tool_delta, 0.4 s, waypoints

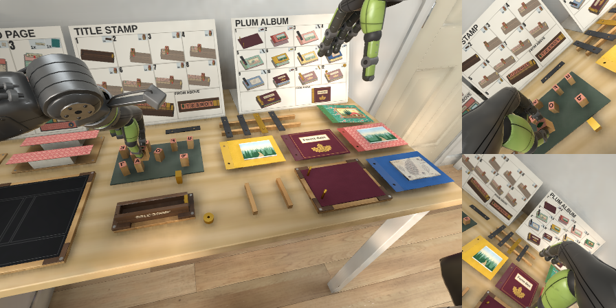R 200 138 391, 0 100 0, -28 0 96, 96, tips 15 -12 123, 21 106 124, 4 106 125, -13 107 122, -28 104 102. L -204 321 363, 0 100 0, 9 0 -100, 3, tips 15 -35 124, 16 -60 125, 7 -45 62, -10 -42 56, -22 -41 51. Base. Camera 416, 0 68 73, 100 0 0

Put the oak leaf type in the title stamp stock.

R500500500500500500500 L492543497500500566497t502483494i502516494m500500500r500500500l500500500 B500500500
